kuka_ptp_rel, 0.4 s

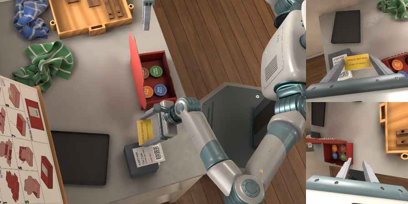R joints 96 39 -89 87 -63 78 -143, 651 -132 137, -9 46 -88, 16 -87 -47, 44. L joints 123 59 -120 126 -107 73 -99, 595 344 131, 48 10 -87, 22 -98 0, 99. Torso joints 582. Base. Camera 672 849 1616, -6 -39 -92, -99 -11 11

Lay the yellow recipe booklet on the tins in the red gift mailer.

L: PTP_REL {A1 -3.19, A2 -14.80, A3 2.67, A4 6.51, A5 -3.98, A6 5.52, A7 24.56}
L: GRIP(86.5)
